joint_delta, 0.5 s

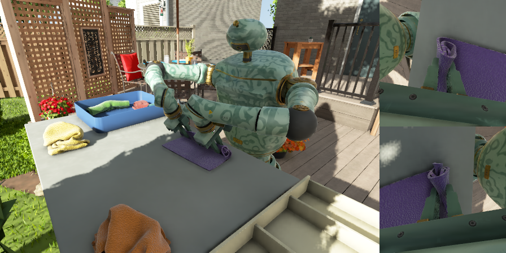R joints 117 18 -105 92 -87 110 116, 443 -56 835, -53 -1 -85, -84 -11 53, 14. L joints 106 31 -89 101 162 -126 31, 434 121 837, -53 0 -85, 85 8 -53, 15. Torso joints 151. Base. Camera 975 620 1232, -58 -72 -39, -78 62 1

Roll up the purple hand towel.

R501497496489488491496515 L492497510489477494496515 B500500500
